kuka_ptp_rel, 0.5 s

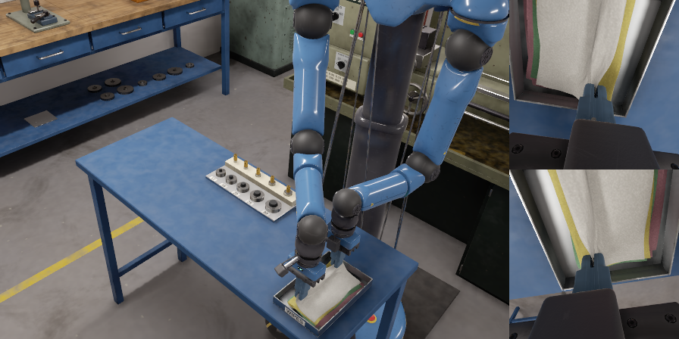R joints -23 28 63 -3 -87 -138, 604 -11 51, 7 -2 -100, 31 95 1, 2. L joints -28 4 97 -1 -100 9, 450 39 53, 0 0 -100, -31 -95 0, 2. Torso joints 795. Base. Camera 1496 243 1141, -73 -33 -59, -43 90 3

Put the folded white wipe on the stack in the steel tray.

R: PTP_REL {A1 0.51, A2 -0.94, A3 1.24, A4 0.07, A5 -0.04, A6 -0.52}
R: GRIP(32.1)
L: PTP_REL {A1 -0.95, A2 0.11, A3 -0.33, A4 -0.02, A5 0.21, A6 0.95}
L: GRIP(32.1)
